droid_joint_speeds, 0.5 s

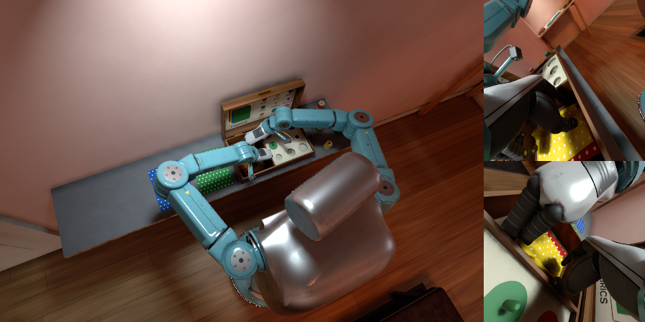R joints 85 31 -87 96 84 -48 -32, 515 -24 43, 23 0 -97, -1 100 0, 21, tips 15 22 124, 15 72 126, 6 43 74. L joints 103 24 -112 111 81 -33 6, 406 -25 45, 0 -1 -100, -11 99 -1, 20, tips 15 -22 125, 15 -71 125, 7 -44 74. Torso joints 253. Base. Camera 74 316 1136, 32 -23 -92, -40 -91 9

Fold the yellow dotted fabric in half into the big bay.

[0.19, -0.03, 0.05, 0.06, 0.10, -0.13, 0.12, 0.64, -0.002, -0.003, -0.001, 0.000, 0.000, 0.000, 0.000, 0.000, 0.000, 0.20, 0.11, 0.10, 0.12, 0.28, -0.12, -0.10, 0.65, 0.000, 0.000, 0.000, 0.001, -0.007, 0.000, 0.000, 0.000, 0.000, -0.003, 0.000, 0.000, 0.000]
